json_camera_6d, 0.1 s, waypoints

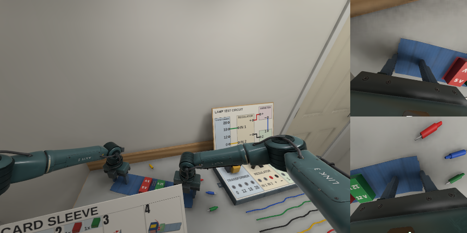R 54 363 550, 2 89 45, 98 7 -19, 57. L -283 333 608, -2 88 47, 98 11 -15, 58. Base. Camera 592, 0 -89 -46
{"right": {"position": [0.054, 0.363, 0.550], "rotation": [0.198, -0.450, 0.871, 0.980, 0.073, -0.186], "gripper": 0.057}, "left": {"position": [-0.283, 0.333, 0.608], "rotation": [0.186, -0.457, 0.870, 0.982, 0.108, -0.154], "gripper": 0.058}, "base": [0.000, 0.000, 0.000]}

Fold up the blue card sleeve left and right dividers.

{"right": {"position": [0.044, 0.364, 0.552], "rotation": [0.198, -0.449, 0.871, 0.979, 0.041, -0.202], "gripper": 0.056}, "left": {"position": [-0.274, 0.335, 0.608], "rotation": [0.195, -0.449, 0.872, 0.978, 0.151, -0.141], "gripper": 0.056}, "base": [0.000, 0.000, 0.000]}
